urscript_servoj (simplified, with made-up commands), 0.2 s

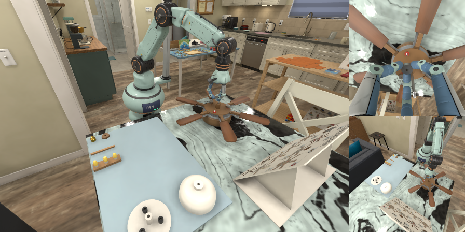R joints -22 27 81 -3 65 -140, 508 205 182, 0 0 -100, -96 29 0, 20, tips 0 -18 146, 16 9 146, -16 9 146. Torso joints 282. Base. Camera 1032 -368 574, -71 42 -57, 51 86 0
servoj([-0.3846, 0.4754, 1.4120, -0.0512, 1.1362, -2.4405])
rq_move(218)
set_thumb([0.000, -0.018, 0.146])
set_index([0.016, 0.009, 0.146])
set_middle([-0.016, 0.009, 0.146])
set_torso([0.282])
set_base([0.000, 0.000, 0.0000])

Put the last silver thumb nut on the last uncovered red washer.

servoj([-0.3798, 0.4978, 1.4647, -0.0485, 1.0519, -2.4363])
rq_move(245)
set_thumb([0.000, -0.010, 0.143])
set_index([0.007, 0.002, 0.141])
set_middle([-0.006, 0.004, 0.142])
set_base([0.000, 0.000, -0.0002])
